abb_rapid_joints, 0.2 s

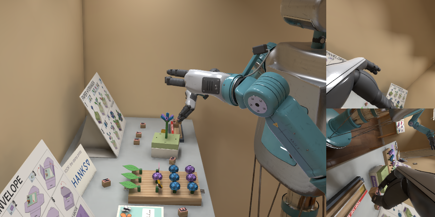R joints -37 48 50 82 109 -79 -134, 259 -586 104, 56 -12 -82, 22 98 1, 6, tips 16 32 124, 16 61 125, 7 45 63. L joints 53 39 -15 105 98 -60 61, 496 131 498, -19 -97 -13, -98 19 1, 96, tips 15 12 123, 21 -106 124, 4 -106 125. Torso joints 377. Base. Camera 825 931 705, -29 -90 -32, -96 29 4
T_ROB_R: MoveAbsJ [-37.1,47.5,50.4,82.3,109.0,-79.0,-133.9], vmax, fine, tool0;
T_ROB_R: g_MoveTo 6.3;
T_ROB_R: Set_thumb [16.3,31.8,124.1];
T_ROB_R: Set_index [16.1,61.1,125.5];
T_ROB_R: Set_middle [6.6,45.0,62.6];
T_ROB_L: MoveAbsJ [52.7,39.3,-15.1,104.9,98.5,-60.1,60.8], vmax, fine, tool0;
T_ROB_L: g_MoveTo 96.0;
T_ROB_L: Set_thumb [15.1,11.9,123.1];
T_ROB_L: Set_index [21.2,-105.6,124.3];
T_ROB_L: Set_middle [4.1,-106.2,125.3];
Set_torso [377.2];
Set_base [0.0,0.0,0.0];

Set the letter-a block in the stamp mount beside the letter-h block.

T_ROB_R: MoveAbsJ [-32.9,48.5,47.6,72.9,108.4,-78.7,-138.8], vmax, fine, tool0;
T_ROB_R: g_MoveTo 0.0;
T_ROB_R: Set_thumb [18.3,47.9,119.1];
T_ROB_R: Set_index [18.4,45.3,119.5];
T_ROB_R: Set_middle [6.6,45.0,62.5];
T_ROB_L: MoveAbsJ [52.6,39.3,-15.1,104.9,98.5,-60.1,60.7], vmax, fine, tool0;
Set_base [0.0,-0.1,0.0];
